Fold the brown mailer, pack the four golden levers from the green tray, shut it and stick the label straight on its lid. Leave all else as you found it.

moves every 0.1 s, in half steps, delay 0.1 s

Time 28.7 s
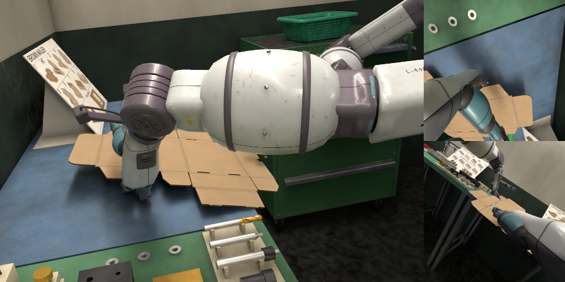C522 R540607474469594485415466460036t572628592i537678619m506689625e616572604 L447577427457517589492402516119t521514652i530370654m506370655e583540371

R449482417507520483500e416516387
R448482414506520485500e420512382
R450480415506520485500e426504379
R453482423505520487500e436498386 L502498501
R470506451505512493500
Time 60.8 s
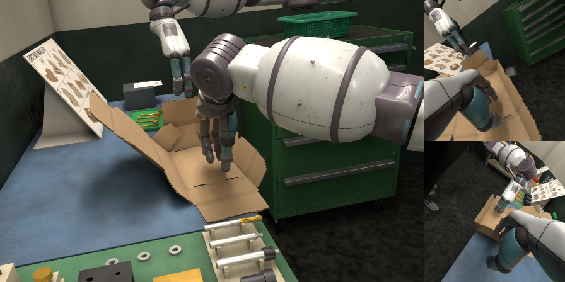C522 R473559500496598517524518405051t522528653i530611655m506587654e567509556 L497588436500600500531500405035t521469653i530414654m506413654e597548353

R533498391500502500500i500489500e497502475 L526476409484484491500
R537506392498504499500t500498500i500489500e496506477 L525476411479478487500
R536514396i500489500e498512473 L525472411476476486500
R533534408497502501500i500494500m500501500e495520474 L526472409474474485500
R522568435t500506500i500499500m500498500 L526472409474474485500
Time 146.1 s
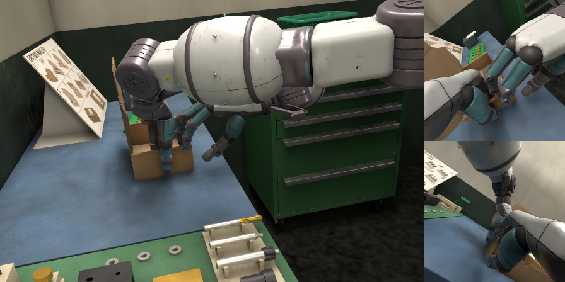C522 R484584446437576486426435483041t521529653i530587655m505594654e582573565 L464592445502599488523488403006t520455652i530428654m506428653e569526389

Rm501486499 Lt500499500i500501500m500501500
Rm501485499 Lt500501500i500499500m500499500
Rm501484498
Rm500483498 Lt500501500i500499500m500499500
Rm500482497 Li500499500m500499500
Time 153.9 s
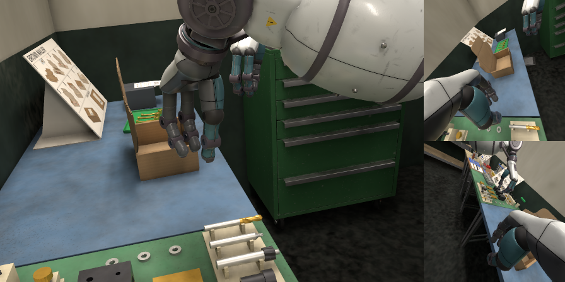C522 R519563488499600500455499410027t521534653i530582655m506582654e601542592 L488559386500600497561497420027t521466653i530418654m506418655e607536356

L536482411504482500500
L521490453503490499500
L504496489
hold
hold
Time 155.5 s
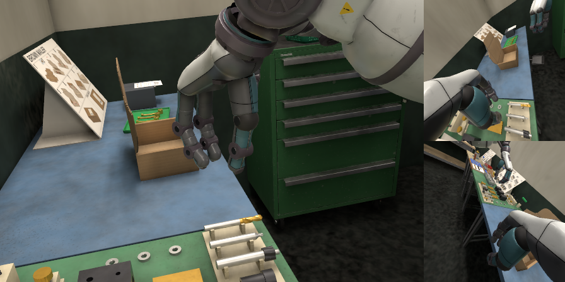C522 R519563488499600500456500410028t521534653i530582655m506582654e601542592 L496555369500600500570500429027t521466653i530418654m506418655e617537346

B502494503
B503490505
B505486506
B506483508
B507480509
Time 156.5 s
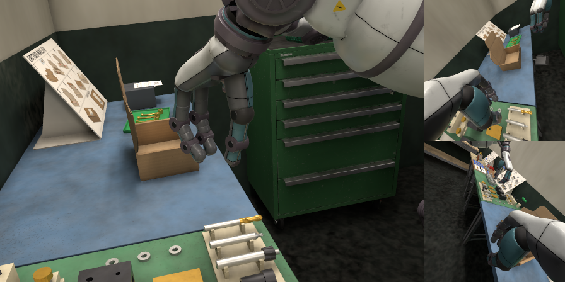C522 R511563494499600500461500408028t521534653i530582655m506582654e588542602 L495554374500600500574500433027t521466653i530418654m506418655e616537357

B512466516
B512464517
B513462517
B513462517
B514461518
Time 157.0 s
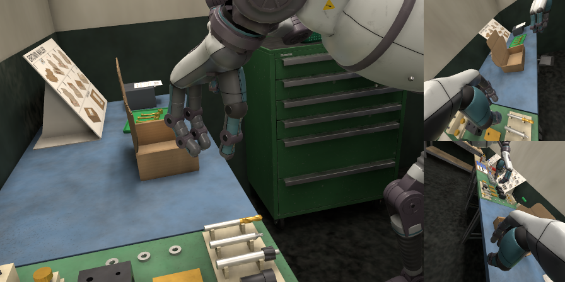C522 R502563501499600500467500406028t521534653i530582655m506582654e572542613 L493554380500600500578500437027t521466653i530418654m506418655e615537370

B514460519
B514460519
B514460518
B514460518
B514460518
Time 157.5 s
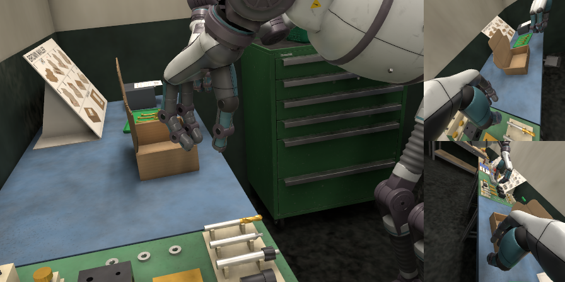C522 R491563508499600500474500404028t521534653i530582655m506582654e554542624 L490555387500600500582500443027t521466653i530418654m506418655e613537385

B513461518
B513463518
B513464517
B512465516
B511467515
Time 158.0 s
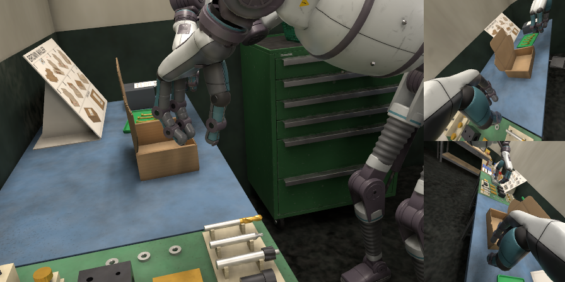C522 R480563514499600500480500402028t521534653i530582655m506582654e535542634 L487554393500600500585500448027t521466653i530418654m506418655e610537399

B511469514
B510471513
B509474512
B508477511
B507480509
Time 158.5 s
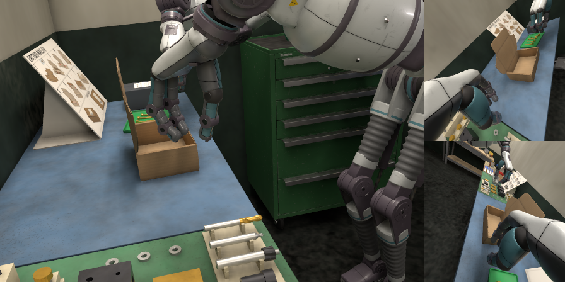C522 R471563518500600500485500401028t521534653i530582655m506582654e520542641 L484555397500600500588500452027t521466653i530418654m506418655e607537410

B506483508
B505486507
B504488506
B502492504
B501495502
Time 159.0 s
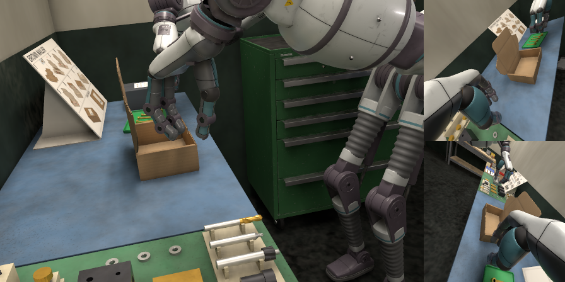C522 R467563519499600500487500401028t521534653i530582655m506582654e512542644 L483555399500600500589500455027t521466653i530418654m506418655e605537416

hold
hold
hold
hold
hold
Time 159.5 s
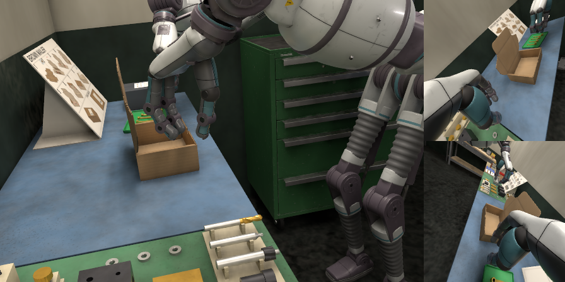C522 R467563520499600500487500401028t521534653i530582655m506582654e511542644 L483555400500600500589500455027t521466653i530418654m506418655e605537417

hold
Re496492505
Re487468516
Re480450524
Re479440526
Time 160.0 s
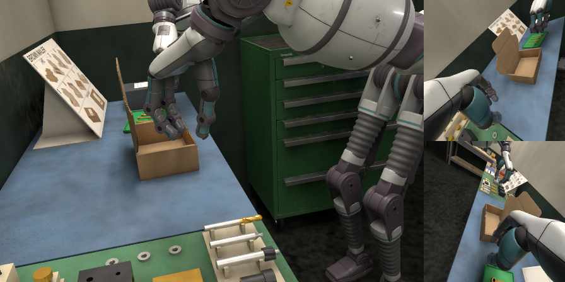C522 R467563520499600500488500401028t521534653i530582655m506582654e509540646 L483555400500600500589500455027t521466653i530418654m506418655e605537417

R500500500e480442524
Re480440522
Re482442519
Re483442517
Re483444515
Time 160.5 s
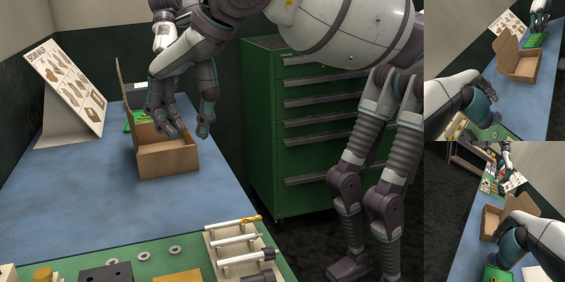C522 R467563520499600500487500401028t521534653i530582655m506582654e504524651 L483555400500600500589500455027t521466653i530418654m506418655e605537417

Re487444512
Re487444510
R498496499e488442508
Re487448506
Re488446504
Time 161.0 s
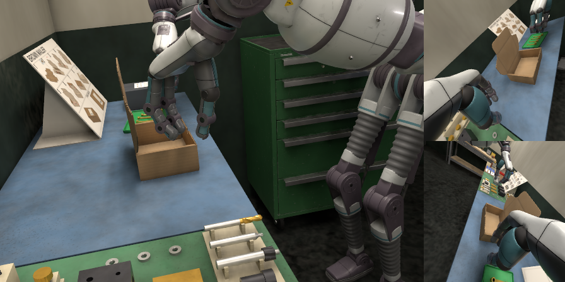C522 R467563520500600500487500401028t521534653i530582655m506582654e500509654 L483555400500600500589500455027t521466653i530418654m506418655e605537417

Re490446503
Re491446501
R499498502
Re498486499
hold
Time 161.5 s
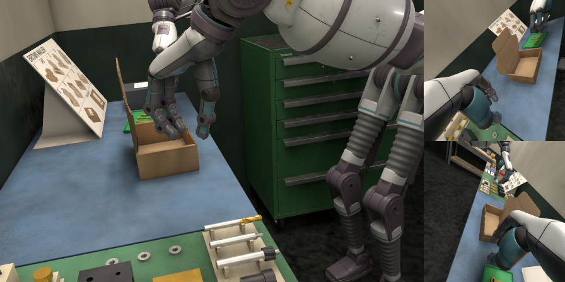C522 R467563520500600500487500401028t521534653i530582655m506582654e497496654 L483555400500600500589500455027t521466653i530418654m506418655e605537417

hold
hold
R466514521499516502500
R432528541499534502500
R419540551500544500500
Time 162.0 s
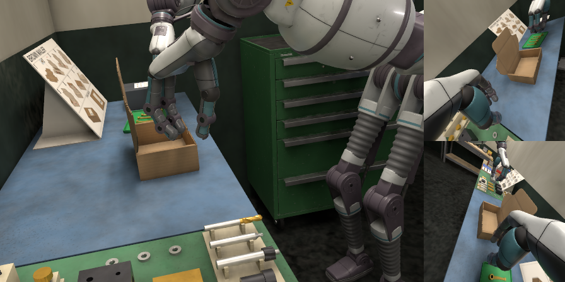C522 R462565522499600500480500402028t521534653i530582655m506582654e498496655 L483555399500600500589500455027t521466653i530418654m506418655e605537417

R425544547500544500500e509508516
R445560536500530500500e505514509
R466574521e504526500
R485558509501504503500e501524496
hold
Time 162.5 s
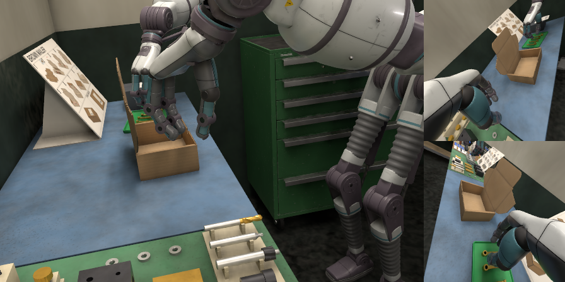C522 R448580531501600500456500410028t521534653i530582655m506582654e500500659 L483555400500600500589500455027t521466653i530418654m506418655e605537417

R499502502
R499500502500500500500
hold
hold
hold
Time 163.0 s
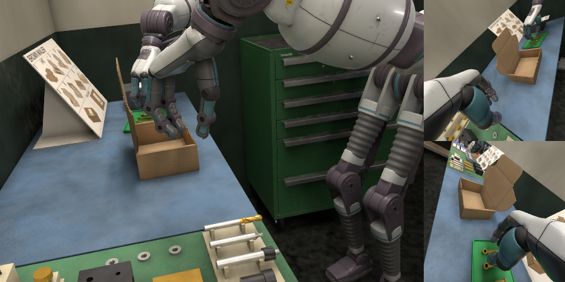C522 R447580532500600500455500411028t521534653i530582655m506582654e500501658 L483554400500600500589500455027t521466653i530418654m506418655e605537417

hold
hold
hold
R498500499
hold
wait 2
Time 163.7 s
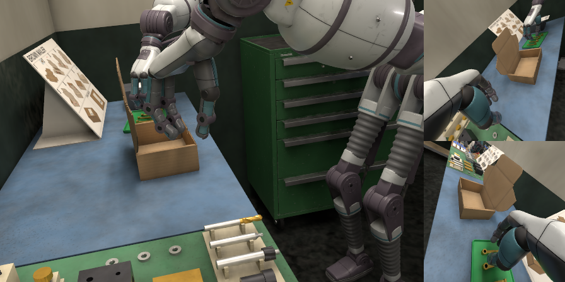C522 R447581532500600500455500411028t521534653i530582655m506582654e500501658 L483555400500600500589500455027t521466653i530418654m506418655e605537417

R509524495
R517548490
R516552491
R504534495
R501528498
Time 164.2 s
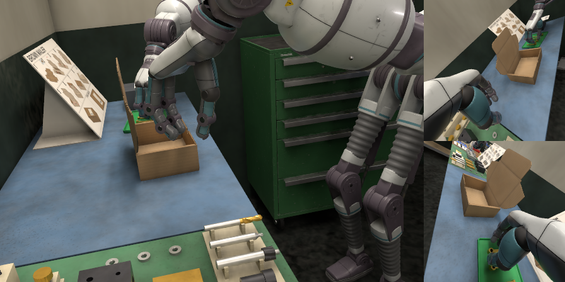C522 R449588530500600500455500411028t521534653i530582655m506582654e500505657 L483555400500600500589500455027t521466653i530418654m506418655e605537417

R503528499
R502518501
hold
hold
hold
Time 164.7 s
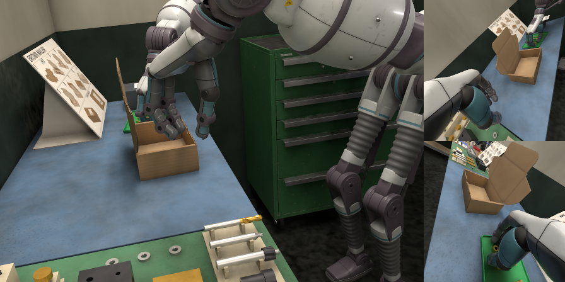C522 R449593530500600500455500411028t521534653i530582655m506582654e500508656 L483555400500600500589500455027t521466653i530418654m506418655e605537417

Rt500502500i500498500m500499500
Rt500505500i500495500m500495500
hold
Rt500505500i500495500m500495500
Rt500504500i500495500m500495500
Rt500504500i500495500m500495500
Rt500504500i500495500m500495500
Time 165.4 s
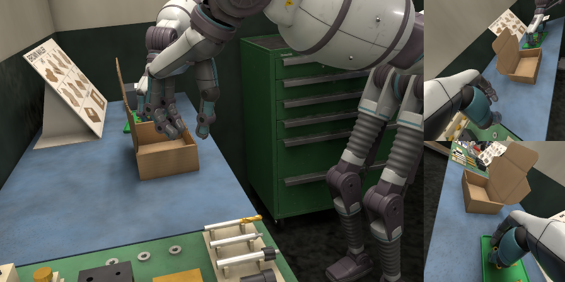C522 R449593530500600500455500411014t522540653i530574655m506575655e500508656 L483555400500600500589500455027t521466653i530418654m506418655e605537417

Rt500502500i500495500m499500500
Rt499499500i500495500m500501500
Ri500494500
Rt500503499i500499499m500498499
Rt500507498i500498498m500497499
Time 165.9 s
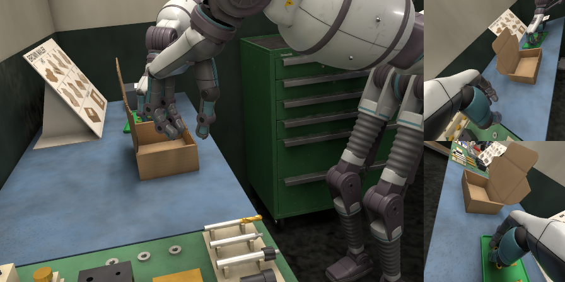C522 R449593530500600500455500411009t521541653i530567655m506574655e500508656 L483555400500600500589500455027t521466653i530418654m506418655e605537417

hold
hold
Rt500505499i500498500m500496499
Rt500506499
Rt500507498i500497499
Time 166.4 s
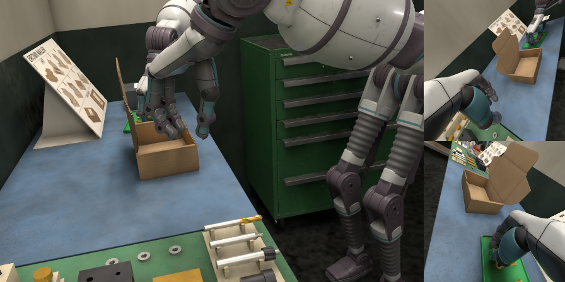C522 R449593530500600500455500411005t522545653i530566654m505573655e500508656 L483555400500600500589500455027t521466653i530418654m506418655e605537417

R500496500m501496498
R500476500t500507498i500497499m501495498e499482504
R498448499e497470507
R499412497t500508498m500494498e497460512
R506396490e496458509
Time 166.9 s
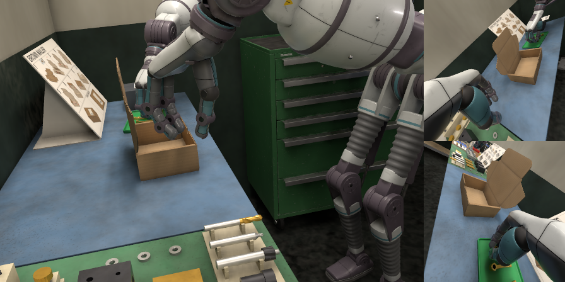C522 R449586530500600500455500411003t522545653i530565653m506573655e500505657 L483554400500600500589500455027t521466653i530418654m506418655e605537417

R517412457i500497499e486468481
R534448421t500509497i499496498e478486448
R544482395m501493497e472502424
R543492383t500510497e472506413
R534506382i500497500e473514401
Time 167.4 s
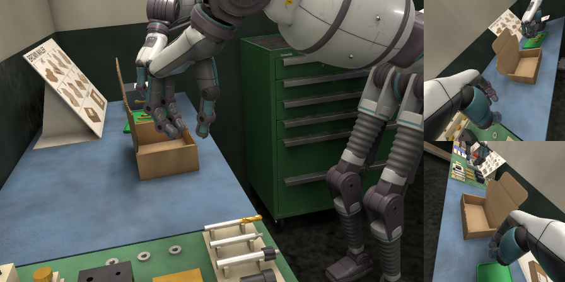C522 R456570513500600500455500411002t522546652i529563653m505573655e496499649 L483554400500600500589500455027t521466653i530418654m506418655e605536417

R524508380e478516394
R514508380e482514389
R509510387e489512394
R505508429
R500502472
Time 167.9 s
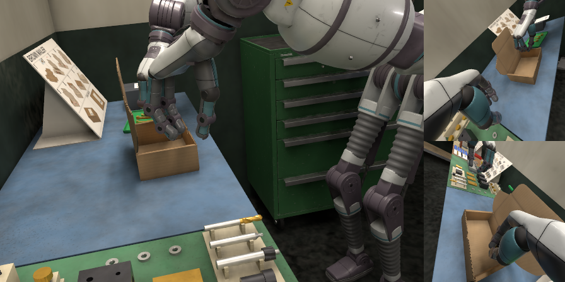C522 R461573483500600501455501411002t522546653i530563654m506573655e490502621 L483555400500600500589500455027t521466653i530418654m506418655e605537417

Rt499509497m500492496
hold
hold
hold
R503514499500482500500
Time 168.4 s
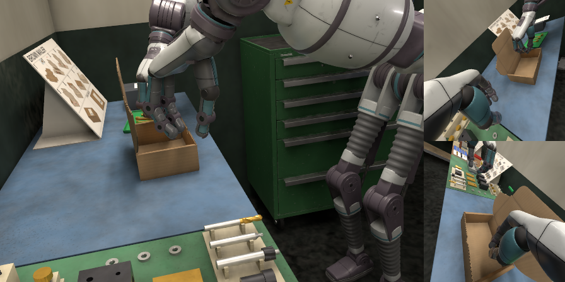C522 R461573482500600500455500411001t522546653i530563653m505573655e490503617 L483554400500600500589500455027t521466653i530418654m506418655e605537417

R504528500500468500500
R503548503500474500500
R501560503498488499500
R502564501498496499500t498509497i500498499e505528493
R500558500
